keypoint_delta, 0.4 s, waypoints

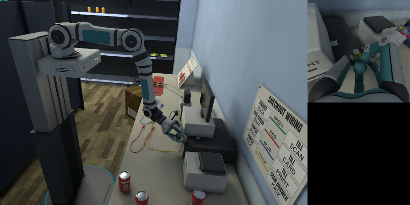R 203 647 820, 77 38 -52, -61 67 -42, 24, tips 0 20 116, 19 -10 106, 10 13 148, 15 -19 83, -16 -5 148. Base. Camera 760, 2 46 89, 100 -5 0

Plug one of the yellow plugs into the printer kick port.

R499497500503497502497503498t500503496i500500499m498498500r499500505l503500500
